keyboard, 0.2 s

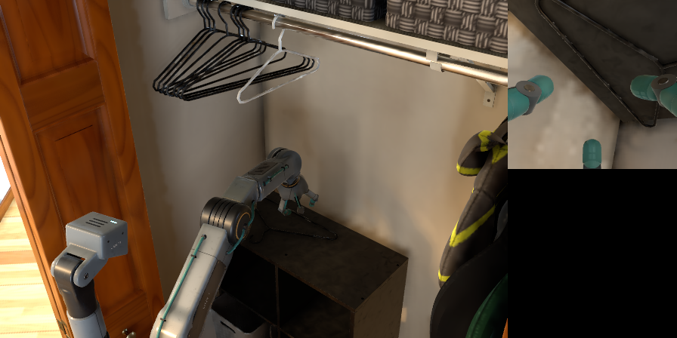R 86 1087 1485, 18 87 46, -95 2 32, 72, tips 0 -44 146, 38 22 146, -38 22 147. Camera 2158, -3 54 84, 100 5 0

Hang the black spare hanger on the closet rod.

> a2 f20 w12 q1 l1 x1
